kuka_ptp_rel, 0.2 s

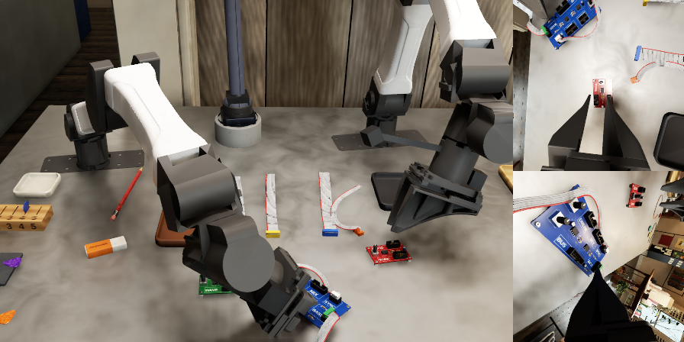R joints 21 64 41 47 47 20, 536 24 35, 7 77 -64, -25 63 73, 0. L joints 3 16 106 46 71 81, 429 181 63, 19 -34 -92, -94 20 -27, 25. Camera 1047 -132 550, -85 14 -52, 16 99 0

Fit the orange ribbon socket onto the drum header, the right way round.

L: PTP_REL {A1 -0.12, A2 -2.13, A3 5.07, A4 -1.71, A5 -1.64, A6 7.03}
L: GRIP(25.1)
